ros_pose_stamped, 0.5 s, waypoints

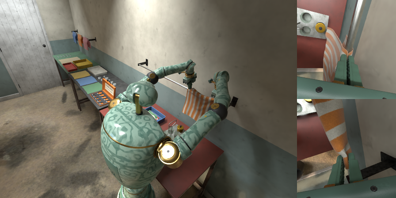R 633 -156 493, 29 -1 -96, 96 -3 29, 10. L 639 92 495, 29 0 -96, 96 -2 29, 3. Base. Camera -332 -506 1084, 55 63 -55, 76 -65 2
right_pose: {position: {x: 0.6327, y: -0.1562, z: 0.4931}, orientation: {x: 0.709, y: 0.690, z: 0.100, w: 0.105}}
right_gripper: {position: 0.0105}
left_pose: {position: {x: 0.6392, y: 0.0919, z: 0.4949}, orientation: {x: 0.707, y: 0.691, z: 0.107, w: 0.103}}
left_gripper: {position: 0.0027}
base: {forward: 0.0000, left: 0.0000, turn_left: 0.000}

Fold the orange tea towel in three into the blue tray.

right_pose: {position: {x: 0.6310, y: -0.1562, z: 0.4995}, orientation: {x: 0.710, y: 0.690, z: 0.099, w: 0.105}}
right_gripper: {position: 0.0000}
left_pose: {position: {x: 0.6378, y: 0.0922, z: 0.5008}, orientation: {x: 0.707, y: 0.692, z: 0.106, w: 0.103}}
left_gripper: {position: 0.0002}
base: {forward: -0.0001, left: 0.0000, turn_left: 0.000}
